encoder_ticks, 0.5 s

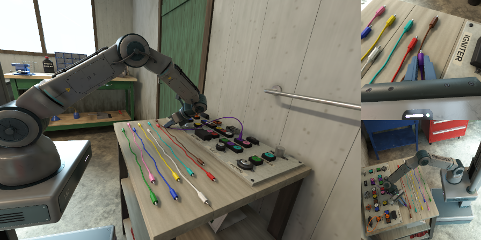R joints -13 50 3 80 39 82 45, 530 276 17, -53 54 -66, 72 70 -1, 12. Torso joints 387. Base. Camera 386 -520 318, 24 92 -31, 97 -23 7
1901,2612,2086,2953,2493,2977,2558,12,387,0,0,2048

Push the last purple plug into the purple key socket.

1900,2554,2080,2940,2452,2994,2538,0,387,0,0,2049
